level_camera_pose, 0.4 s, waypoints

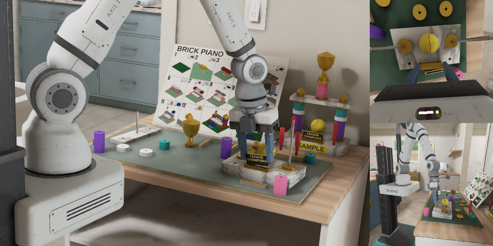R 201 494 1424, 17 98 7, 85 -11 -52, 58. Base. Camera 568, 1 28 96, 100 -5 0
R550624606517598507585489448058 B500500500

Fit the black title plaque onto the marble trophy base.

R550624606514599502585489449052
